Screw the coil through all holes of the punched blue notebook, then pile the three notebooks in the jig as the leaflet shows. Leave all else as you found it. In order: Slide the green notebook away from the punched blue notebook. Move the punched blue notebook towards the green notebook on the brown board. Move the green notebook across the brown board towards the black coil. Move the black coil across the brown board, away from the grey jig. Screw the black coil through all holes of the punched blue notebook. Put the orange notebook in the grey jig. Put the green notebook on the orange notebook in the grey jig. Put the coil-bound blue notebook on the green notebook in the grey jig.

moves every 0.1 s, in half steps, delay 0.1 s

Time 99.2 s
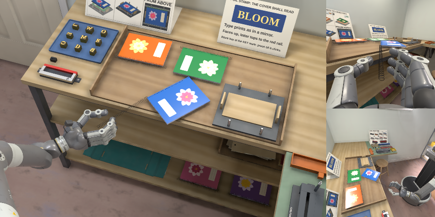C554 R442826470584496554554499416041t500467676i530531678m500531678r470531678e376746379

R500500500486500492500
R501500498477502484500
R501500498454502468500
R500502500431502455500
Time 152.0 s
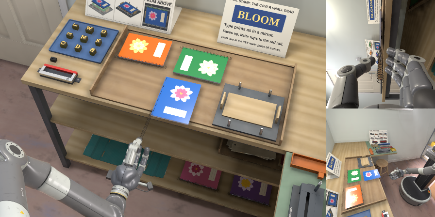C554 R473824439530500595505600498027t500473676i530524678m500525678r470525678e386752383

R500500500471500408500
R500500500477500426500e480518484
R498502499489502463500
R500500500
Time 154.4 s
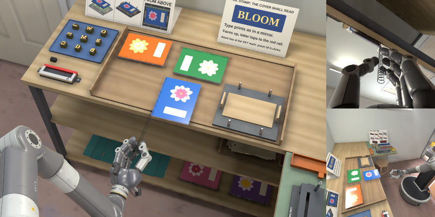C554 R473824440530500595411536528008t500483675i530507676m500515678r470507676e399743389

R500498500531498599500
R503500500533500600500r500499500
R502500501532500602500e568470511
R499500502532498602500
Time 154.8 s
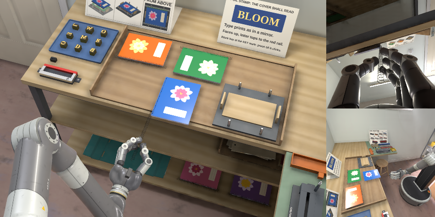C554 R473824440530500595414457527008t500483675i530506676m500515678r470506676e411737393

R500500500533498600500
R502500501533500600500
R502500501532498602500
R500500500532498602500
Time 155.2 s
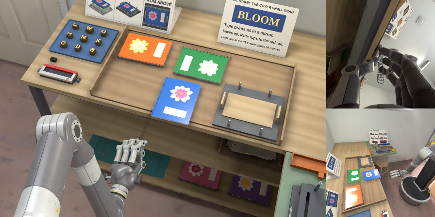C554 R473824440531500595471405509008t500483675i530506676m500515678r470506676e428731394

R500500500533498600500
R500500500533498600500i500499500m500491497
R503500500532498602500
R501500498532498602500e584494472
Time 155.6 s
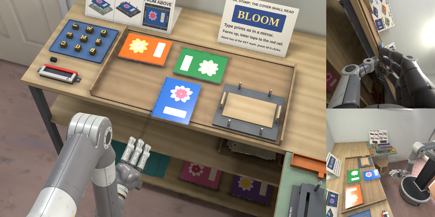C554 R473824440531499595546413485008t500483675i530506676m500515678r470506676e449727391

R500500500532498602500
R499502502533498600500
R500500500533498600500e579512458
R501502498533496600500e567510461
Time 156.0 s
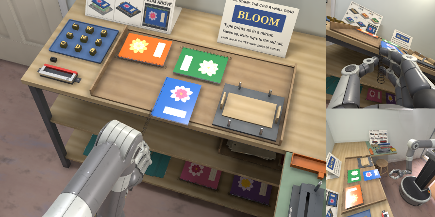C554 R473824440531500595592476469008t500483675i530505676m500515678r470506676e468727383

R500502500533496600500
R500502500532498602500e567516451
R501498498531498596500
R498500499518498561500
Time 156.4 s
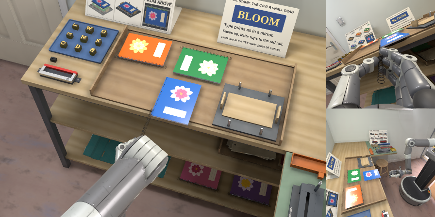C554 R473824441531500595580555474008t500483675i530505676m500515678r470506676e484731373

R498502499507498521500
hold
hold
Rt500505499m500492497
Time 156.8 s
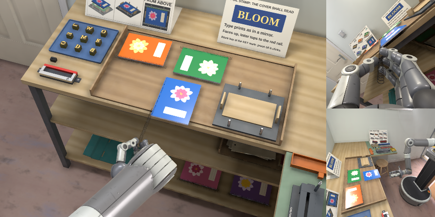C554 R473824440530500595569569478008t500483675i530505676m500515678r470506676e489733368

Rt500502499m500497499
R500500500498500496500t500499500i500501500m500501500r500501500
R500500500496500492500t500498500i500502500m500502500r500502500e490494510
R500500500494500485500t500497500i500504500m500503500r500504500
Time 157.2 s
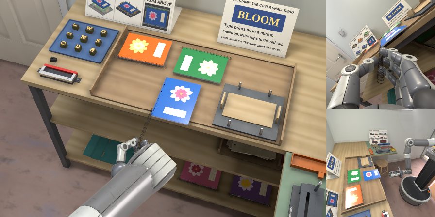C554 R473824440530500595570568477010t500482676i530506676m500516679r470506676e489733369

R500500500491500473500t500496500i500505500m500504500r500505500
R500500500482500445500t500491500i500515501m500509500r500515501e462488531
R500500500473500418500t500493500i500515502m500507500r500514502
R499500502471500405500t500496500r500512501e434484547
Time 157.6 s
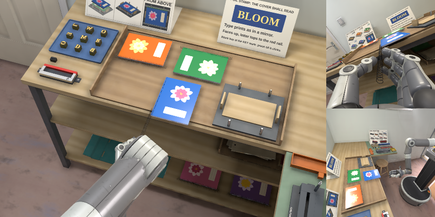C554 R473824440530500595588539472021t500476676i530515677m500521678r470515677e484731373

R500500500469500404500i500506501r500506501
R500500500469502404500
R500500500470502402500i500502500e425494540
R500500500469502404500r500501500
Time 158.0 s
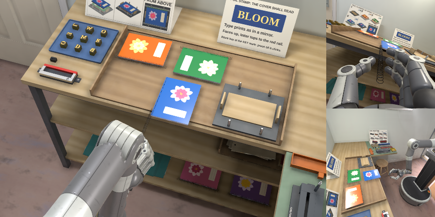C554 R473824440530500596589463473027t500474676i530523678m500524679r470524678e469727383

R499500502469502404500e414500534
R500500500469502404500
R498500499469502404500
R498500499471502405500
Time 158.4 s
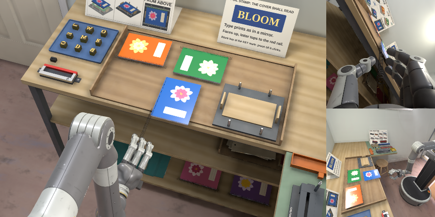C554 R473824441530500596537408489027t500474676i530525678m500524679r470524678e451727390

R500502500471502405500e408518516
R500500500469502404500
R498500499469502404500
R501502498471502405500
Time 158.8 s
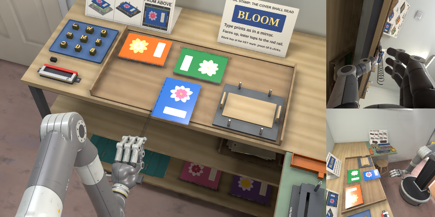C554 R473824440529500596465407511027t500474676i530525678m500524679r470524678e431730394

R502500501469502404500
R500500500469502404500
R498500499471502405500
R500502497469502404500
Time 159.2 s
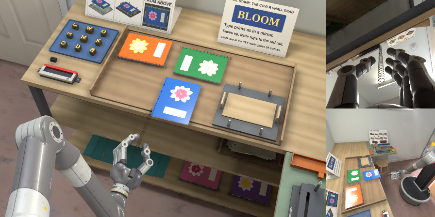C554 R473824441529500596413459526027t500474676i530525678m500524679r470524678e414735393

R498500499469502404500
R498500499469502404500
R500502500469502404500e453524486
R501502498471502405500
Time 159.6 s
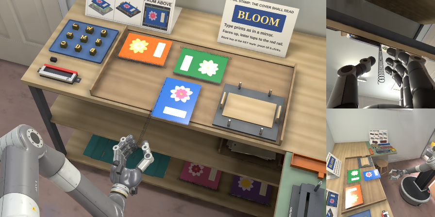C554 R473824440529500596411536527027t500474676i530525678m500524679r470524678e400742390

R501500498471502405500
R498500499469502404500e458520482
R500500500469502404500
R500500500469500404500
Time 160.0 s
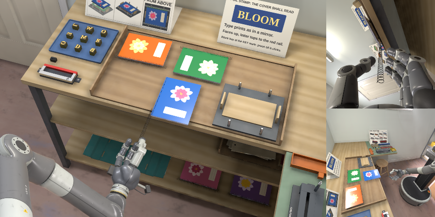C554 R473824440530500595460591513027t500474676i530525678m500525679r470524678e391748386

R498500499468500405500e468524480
R500498500469502404500
R501500498471502411500
R500500500482500445500e486514489
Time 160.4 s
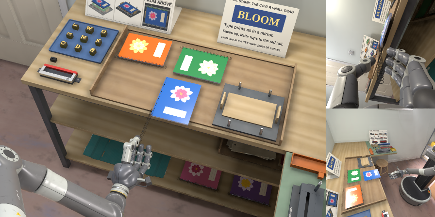C554 R473824440530500595532594490027t500474676i530525678m500525679r470524678e383753381

hold
hold
hold
Rt500504500i500496500m500495499r500496500
Rm500494499r500495500
